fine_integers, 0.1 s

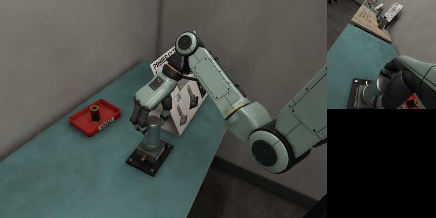R 450 -173 145, 0 0 -100, 66 75 0, 47, tips 20 22 149, 31 89 150, 8 88 150, -13 48 80. Camera 326 337 636, 14 -77 -63, -96 -25 9
44991,-17276,14532,-11107,-29368,-11,4716,1955,2198,14881,3052,8858,15016,835,8790,15029,-1329,4836,7969

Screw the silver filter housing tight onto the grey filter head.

44902,-17208,14522,-11365,-29266,-11,4173,1954,2888,14780,3038,8562,15000,835,8495,15008,-1330,4827,7906
